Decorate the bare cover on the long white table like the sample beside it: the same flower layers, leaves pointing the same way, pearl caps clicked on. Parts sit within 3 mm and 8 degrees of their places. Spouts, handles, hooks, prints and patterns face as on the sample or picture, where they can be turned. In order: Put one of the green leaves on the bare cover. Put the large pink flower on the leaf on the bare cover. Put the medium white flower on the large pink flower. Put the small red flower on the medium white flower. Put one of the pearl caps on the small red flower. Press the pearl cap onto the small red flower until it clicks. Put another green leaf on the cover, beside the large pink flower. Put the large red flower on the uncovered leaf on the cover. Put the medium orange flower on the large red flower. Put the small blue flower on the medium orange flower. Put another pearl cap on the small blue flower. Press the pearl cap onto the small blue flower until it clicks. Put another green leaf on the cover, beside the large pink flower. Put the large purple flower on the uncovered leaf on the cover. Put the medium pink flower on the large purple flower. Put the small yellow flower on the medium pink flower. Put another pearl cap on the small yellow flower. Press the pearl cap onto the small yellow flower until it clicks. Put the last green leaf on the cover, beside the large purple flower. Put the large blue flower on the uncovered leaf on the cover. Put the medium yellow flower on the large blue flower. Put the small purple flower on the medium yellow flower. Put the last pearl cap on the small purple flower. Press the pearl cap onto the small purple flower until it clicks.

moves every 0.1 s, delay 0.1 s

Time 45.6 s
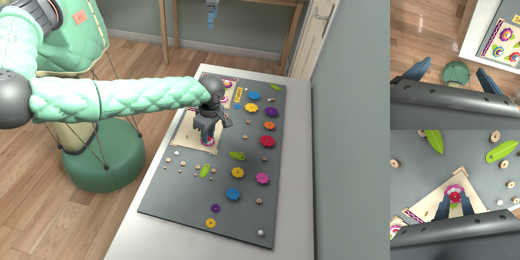C546 R511683405500600500438500421026e404589348 L520641543500600500479500402110e490599665

hold
hold
hold
hold
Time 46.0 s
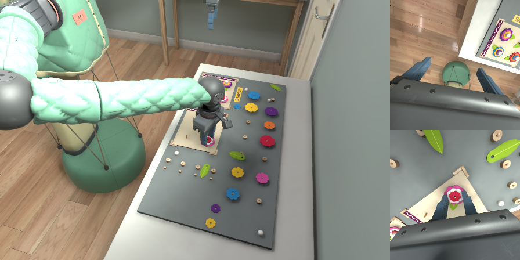C546 R511684405500600500438500421033e404590348 L520641543500600500479500402110e490599665

hold
R499495501
R499492501
R499488501
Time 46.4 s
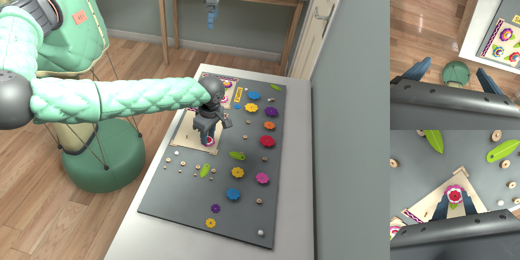C546 R511682405500600500438500421033e403589348 L520641543500600500479500402110e490599665

R500486500
R502487495
R505490487500500500489e506498503
R509494475e506498503
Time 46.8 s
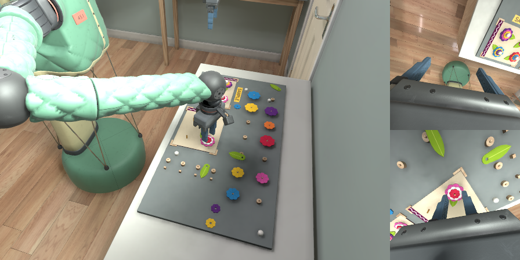C546 R513678402500600500438500421033e402588348 L520641544500600500479500402110e490600665

R514496464
R517498457
R518499453
R518499452
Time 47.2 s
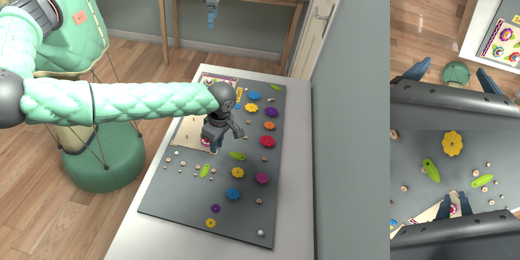C546 R520678385500600501438500421022e402589348 L520641543500600500479500402110e490600665

R519498451e513504505
R519498452e518503507
R519497451
R519498451
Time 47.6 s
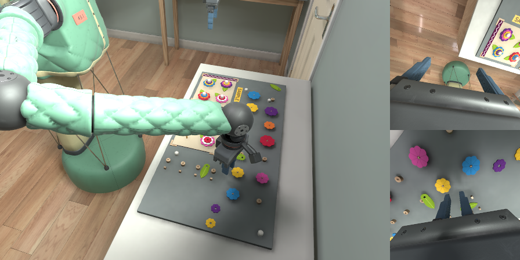C546 R528678363500600501438501421022e405590349 L520641544500600500479500402110e490600666

R519498452
R519498452
R519497452
R519497453
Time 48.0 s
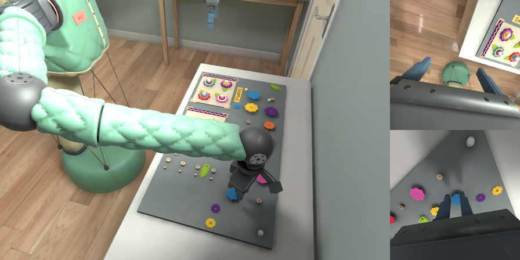C546 R537678342500600501438501421022e412594352 L520641543500600500479500402110e490600666

R518498454e535510519
R516500460e537513520
R513501468
R508504480
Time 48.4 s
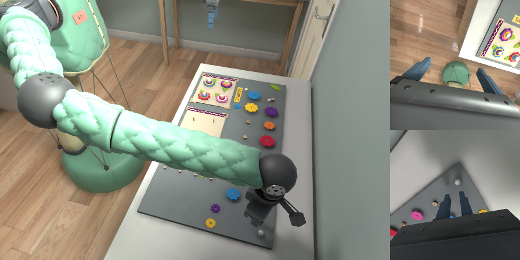C546 R544679325500600501438501422022e423597357 L520641543500600500479500402110e490599666

R503505491
R500504497
R499502501499500500500
hold
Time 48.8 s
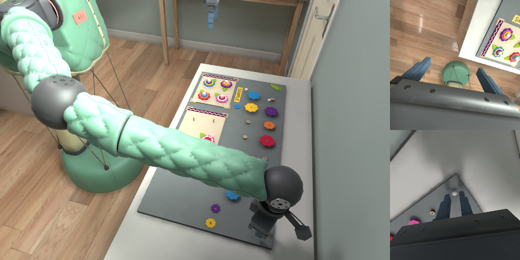C546 R545681322500600501438501422022e425599358 L520641543500600500479500402110e490599666

R500498502
hold
hold
hold
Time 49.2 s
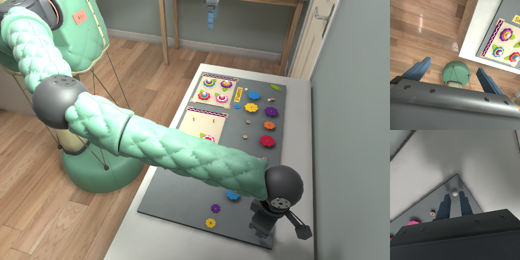C546 R545681322500600500438500422022e425599359 L520641543500600500479500402110e490599666

hold
hold
hold
hold
R498497501
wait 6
R499501502
R500506502
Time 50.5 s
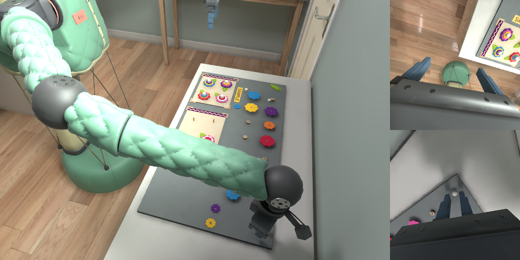C546 R545681322500600500438500422022e425599359 L520641543500600500479500402110e490599666

R500508501
R499507501
R499504501
R499501501
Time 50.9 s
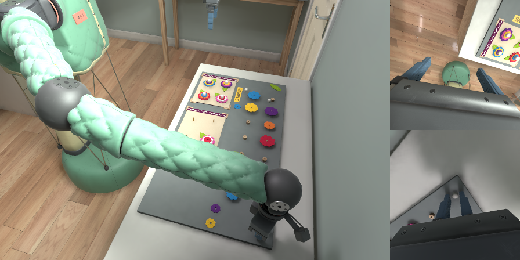C546 R545685322500600500438500421022e426601359 L520641543500600500479500402110e490599666

R499499501
hold
R498498501499500500478
hold
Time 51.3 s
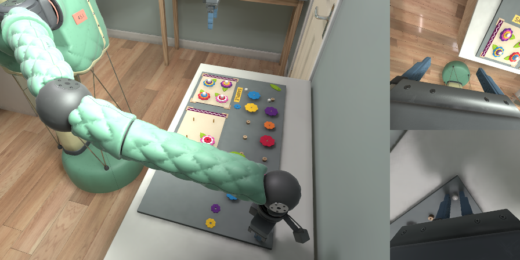C546 R545686322500600500438500421014e426601359 L520641544500600500479500402110e490599666

hold
hold
R499496502
R499493502
R499489501
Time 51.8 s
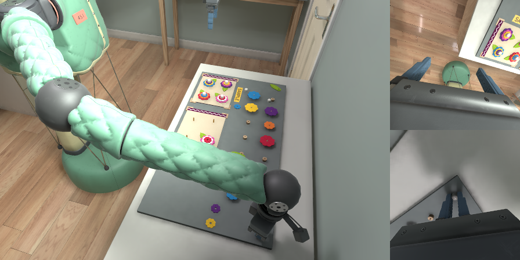C546 R545685322500600500438500421013e426601359 L520641543500600500479500402110e490599666

R499486501
R498484504
R496483508
R492485517
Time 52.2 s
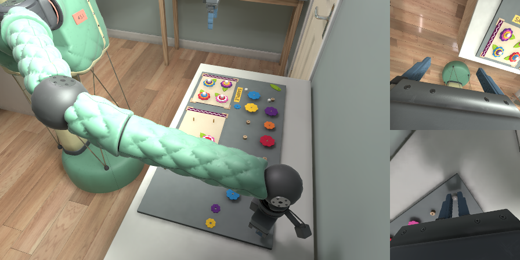C546 R545680323500600500438500421013e424598358 L520641543500600500479500402110e490599666

R486488528
R482492538e487492493
R480495544501500500500e485493493
R479497548e485496493
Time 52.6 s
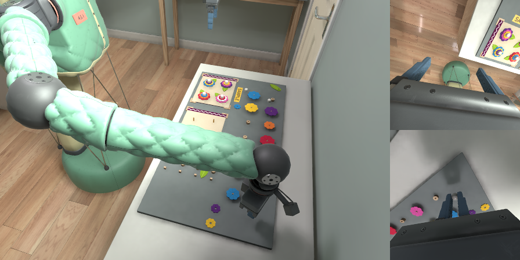C546 R538677337500600499438500421013e414593353 L520641544500600500479500402110e490600666

R478498549e487497494
R478499549e491498496
R478498549e492497497
R478497550e494496498
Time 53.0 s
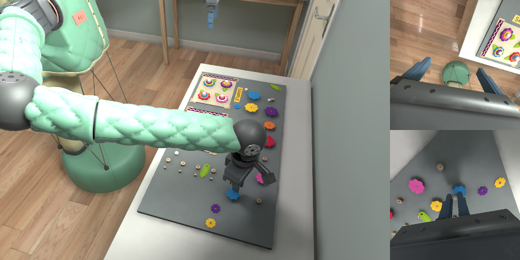C546 R529677357500600500438500421013e405590349 L520641543500600500479500402110e490599666

R478498550
R478498549
R478499549
R478499549
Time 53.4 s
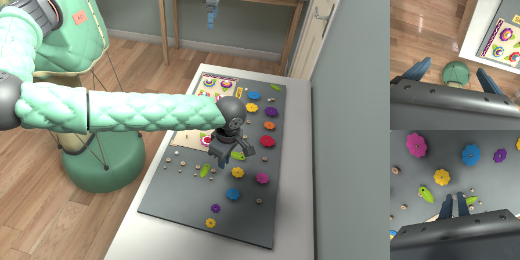C546 R520677377500600499438500421013e400589347 L520641544500600500479500402110e490600666

R478499550e504497502
R479498548e506496503
R480499546e509497504
R483500538
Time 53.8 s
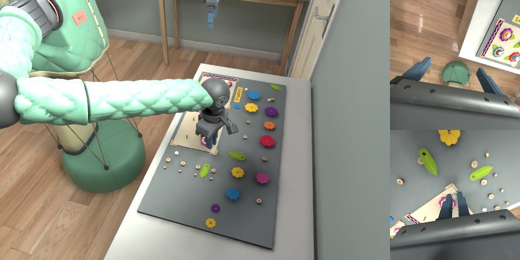C546 R512677397500600499438500421013e400587347 L520641544500600500479500402110e490600666

R487501528
R492501516
R496500508
R499499503
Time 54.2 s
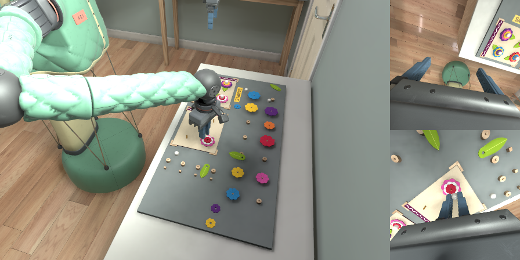C546 R508678405500600500438500422013e400588347 L520641543500600500479500402110e490600665

hold
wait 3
R499499500
hold
hold
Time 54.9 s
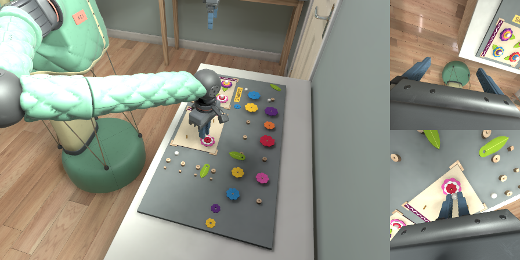C546 R508678405500600500438500421013e400588347 L520641544500600500479500402110e490600665

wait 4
R503500500
R507501500
R508503500
R506505500
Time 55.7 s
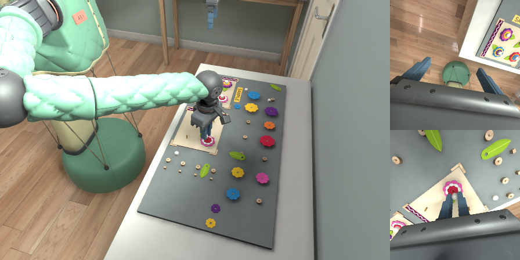C546 R511680405500600500438500421013e403588348 L520641544500600500479500402110e490600665

R503504500
R500502500
R499501501
R499502501
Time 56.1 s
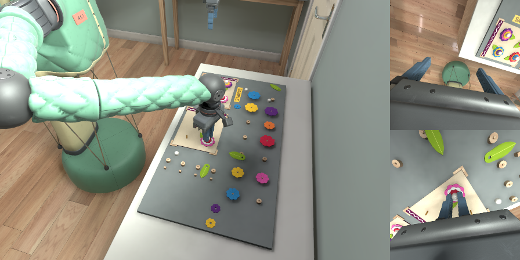C546 R511682404500600500438500421013e403589348 L520641543500600500479500402110e490600665

R500503501
R499505501
R499508501
R499510501
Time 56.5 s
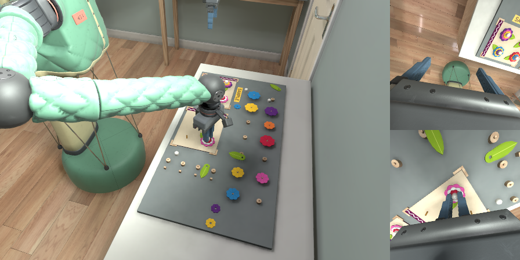C546 R511682405500600500438500421013e404589348 L520641544500600500479500402110e490600665

R499511501
hold
hold
hold
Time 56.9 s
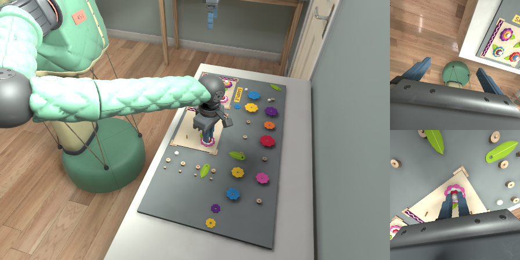C546 R512683405500600500438500421014e404590349 L520641544500600500479500402110e490600665

R499505501
R499502501e507500503
R499500501e507500503
R499499501500500499510e505501502
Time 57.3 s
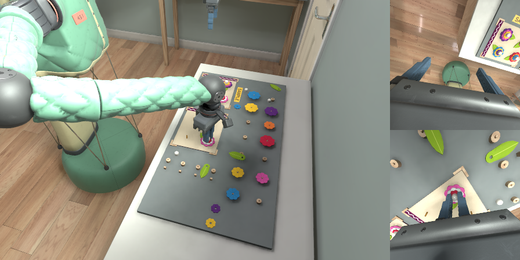C546 R512683405500600500438500421013e404589349 L520641544500600500479500402110e490600665

R499499501500500499506e505501502
hold
hold
R499497501
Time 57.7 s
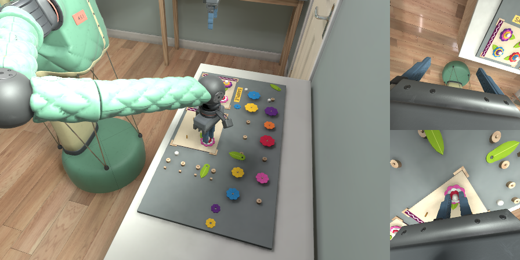C546 R512683405500600500438500421019e404589349 L520641544500600500479500402110e490600665

hold
hold
hold
R499495501
R499491501
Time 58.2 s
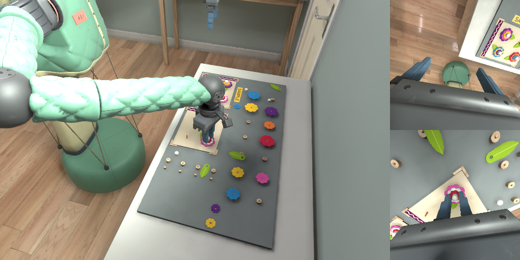C546 R512682405500600500438500421019e404589348 L520641543500600500479500402110e490600665

R499489501
R499490501
R499493501
hold
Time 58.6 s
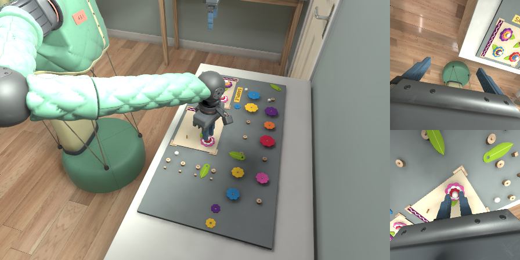C546 R511679405500600500438500421019e403588348 L520641544500600500479500402110e490600665

hold
R500498501500500500481
hold
R499498501
hold
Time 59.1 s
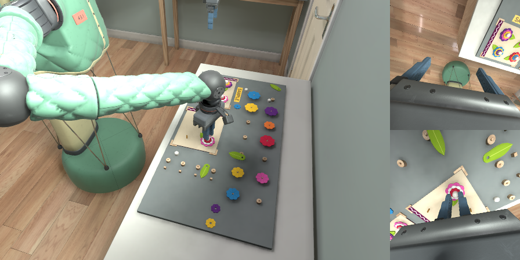C546 R512679405500600500438500421000e403588348 L520641543500600500479500402110e490600665

hold
hold
R499500501
R499502501
R499505501
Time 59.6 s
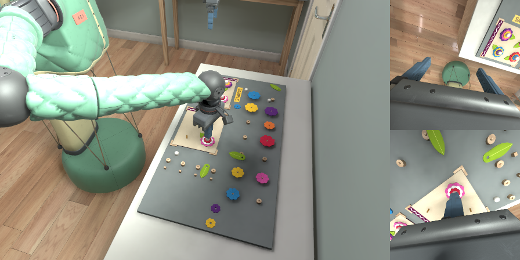C546 R511680405500600500438500421000e403588348 L520641544500600500479500402110e490600665

R500506501
R499509501
R499513501
R499515500
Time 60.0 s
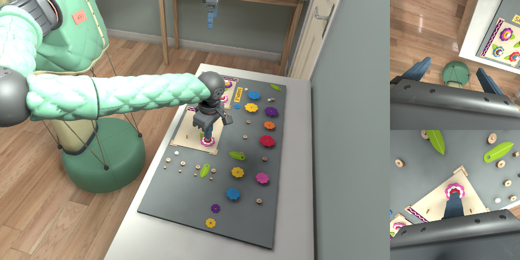C546 R512680405501600500438500421000e403588348 L519641544500600500479500402110e490600665

R499518500
R499519500
hold
hold
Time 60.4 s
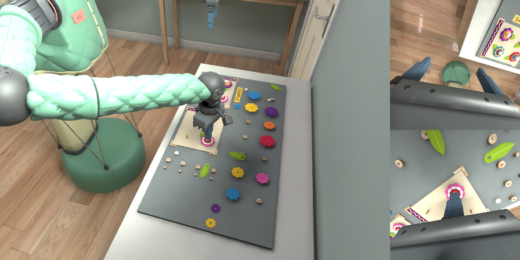C546 R512680405501600500438500422000e404589349 L520641544500600500479500402110e490600665

R498512501
R498506501
R499502501e506498503
R499500501e506497503
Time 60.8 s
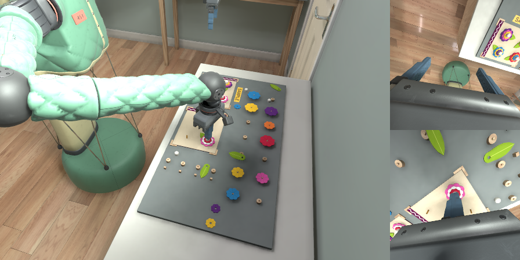C546 R512680405500600500438500421000e404588349 L520641543500600500479500402110e490600665

R499499501e507500503
Re506503502
hold
hold
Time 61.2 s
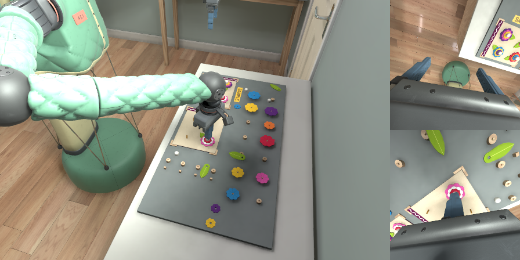C546 R512680405500600500438500421000e404588349 L520641544500600500479500402110e490600665

hold
R499498501
R499496501
R499494501
R499493501
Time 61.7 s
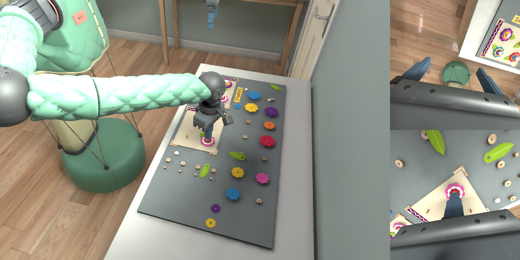C546 R512679404500600500438500421000e403588348 L520641543500600500479500402110e490600665

R500494502
R501495503500501500531
R507496509
R514498516500502500500
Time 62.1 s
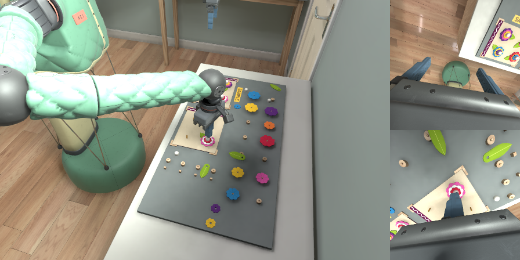C546 R513677406500600500437500422014e404587349 L520641543500600500479500402110e490600665

R523499527500503500500
R531499535500503500500e548498525
R537498541500503500500e554496531
R539498543500503500500
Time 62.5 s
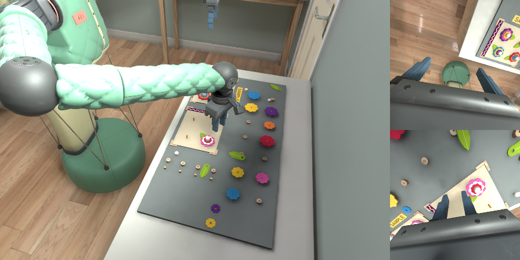C546 R526678419500600500434500425031e421585358 L520641544500600500479500402110e490599665

R538498543500503500500
R538498543499503499500
R538498542500503499500e550504540
R539498543500503499500e548504542
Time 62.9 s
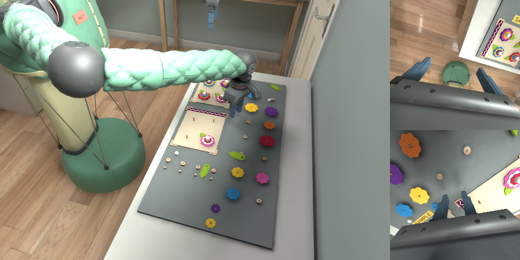C546 R542678437500600500431500428031e440585372 L520641544500600500479500402110e490599665

R539498542500503499500e547508544
R538498542500503500500e544510545
R539499542500503500500e543512548
R540498543500503499500e542512551
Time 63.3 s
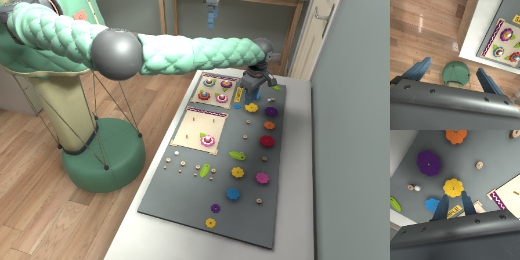C546 R559678455499600500428499431031e456586389 L520641544500600500479500402110e490599666

R539498542500503499500
R538498542500503499500
R537499540500503499500
R537499540500503499500
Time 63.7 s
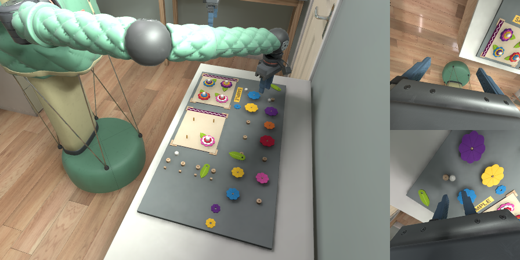C546 R576678473500600500425500434031e470590409 L520641544500600500479500402110e490599666

R532500534500503499500
R525502528500503499500
R515504515500503499500
R507506507
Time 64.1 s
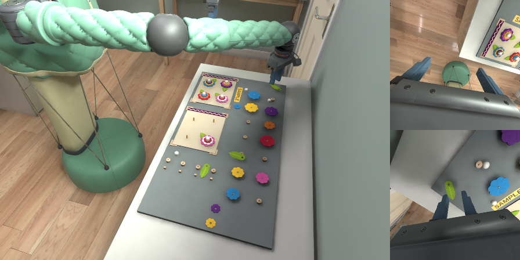C546 R587679485500600500422500438031e478594425 L520641544500600500479500402110e490599665

R502505502500502500500
R500503500
hold
hold
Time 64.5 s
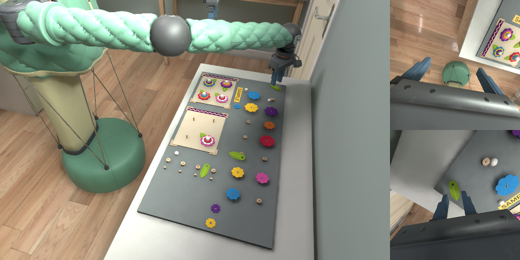C546 R588681486499600500421499439031e479596427 L520641544500600500479500402110e490599665

hold
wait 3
R498498498
R498498497
hold
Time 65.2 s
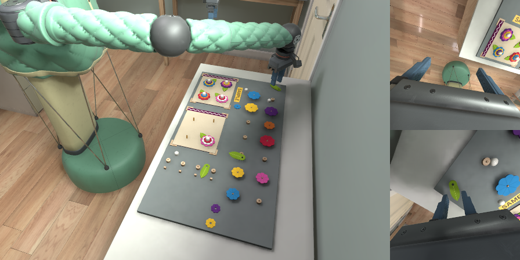C546 R588681486500600500421500439031e479596427 L520641544500600500479500402110e490599665

hold
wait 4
R499503500
R499508500500499499500
R499511500
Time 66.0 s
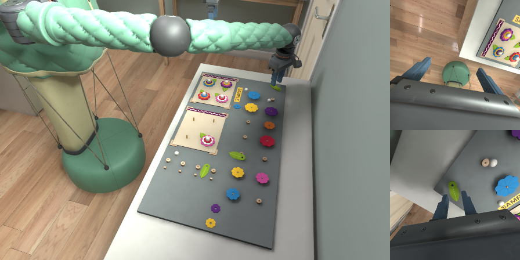C546 R588682486500600500421500439031e479597427 L520641544500600500479500402110e490599665

R499510499
R498507500
R498503500
hold
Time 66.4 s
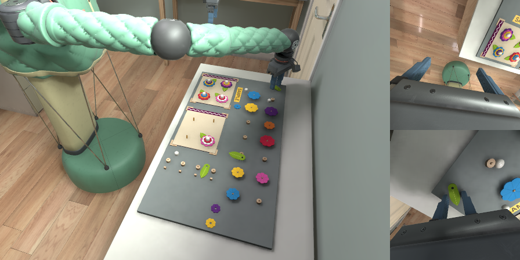C546 R588687486500600500421500438031e479599427 L520641544500600500479500402110e490599665

R499499499500500500491
hold
hold
hold
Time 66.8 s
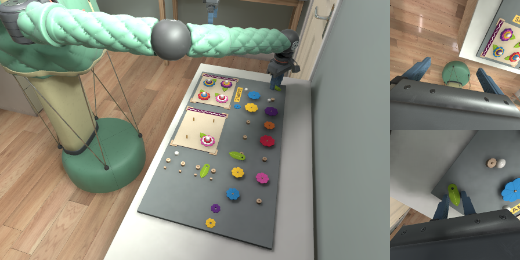C546 R588687486500600500421500438024e479599427 L520641544500600500479500402110e490599665

hold
R498495499
R498492500
R499488500
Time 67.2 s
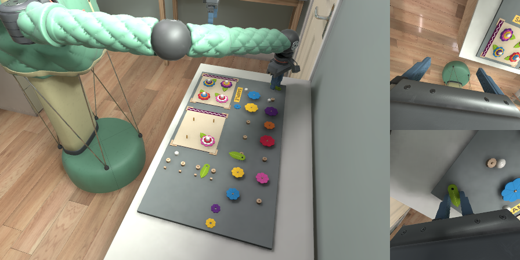C546 R588686486500600500421500438023e479598427 L520641544500600500479500402110e490599665

R498485499
R494484496500501500500
R489484492501503500500
R480486484501504500500e493492484
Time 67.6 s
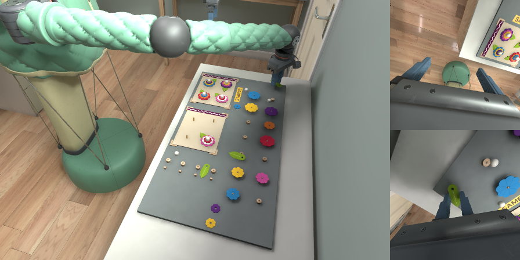C546 R587681485500600500421500439023e477594423 L520641544500600500479500402110e490599665

R470489478500504500500e488490474
R462494472500504500500
R457497469500505500500
R455499467500505500500
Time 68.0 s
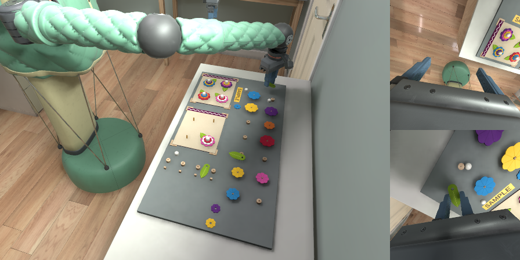C546 R575678476501600500417501444023e469587407 L520641544500600500479500402110e490599665

R455499468500505501500
R455499467500505501500
R455499468500505501500
R454498467500505500500e471496465
